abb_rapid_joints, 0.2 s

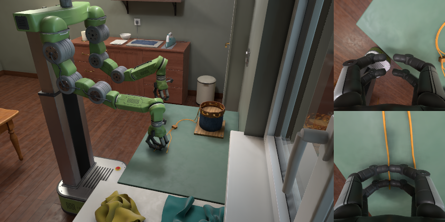R joints 2 9 56 24 34 -108 45, 583 -211 798, 1 0 -100, 98 -22 1, 0, tips 19 -7 131, 18 6 131, -18 8 131, -18 -8 131. L joints -4 -5 51 72 71 -160 -150, 499 168 890, 0 0 -100, 71 -71 0, 12, tips 19 14 131, 18 -14 131, -18 -14 130, -18 14 130. Torso joints 708. Base. Camera 902 -1251 1638, -22 84 -49, 97 25 0
T_ROB_R: MoveAbsJ [1.5,9.2,56.1,24.0,34.4,-107.8,45.5], vmax, fine, tool0;
T_ROB_R: g_MoveTo 0.0;
T_ROB_R: Set_thumb [18.5,-7.4,131.0];
T_ROB_R: Set_index [18.4,6.0,131.2];
T_ROB_R: Set_middle [-18.4,7.9,130.8];
T_ROB_R: Set_ring [-18.4,-8.3,130.7];
T_ROB_L: MoveAbsJ [-4.1,-5.4,50.9,71.8,70.5,-160.1,-150.2], vmax, fine, tool0;
T_ROB_L: g_MoveTo 12.0;
T_ROB_L: Set_thumb [18.7,14.3,130.6];
T_ROB_L: Set_index [18.4,-13.7,130.6];
T_ROB_L: Set_middle [-18.4,-14.4,130.3];
T_ROB_L: Set_ring [-18.4,14.2,130.3];
Set_torso [707.7];
Set_base [0.0,0.0,0.0];

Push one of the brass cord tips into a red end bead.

T_ROB_R: MoveAbsJ [1.5,9.4,55.7,23.9,34.3,-107.5,45.4], vmax, fine, tool0;
T_ROB_R: Set_thumb [18.5,-4.4,130.5];
T_ROB_R: Set_index [18.4,0.6,130.8];
T_ROB_R: Set_middle [-18.4,6.8,130.2];
T_ROB_R: Set_ring [-18.4,-7.2,129.9];
T_ROB_L: MoveAbsJ [-4.1,-5.2,50.8,71.7,70.5,-160.1,-150.2], vmax, fine, tool0;
T_ROB_L: g_MoveTo 12.4;
T_ROB_L: Set_thumb [18.4,13.7,131.0];
T_ROB_L: Set_index [18.4,-13.8,130.9];
T_ROB_L: Set_middle [-18.4,-14.5,130.2];
T_ROB_L: Set_ring [-18.4,14.4,130.4];
Set_base [-0.1,0.1,0.0];
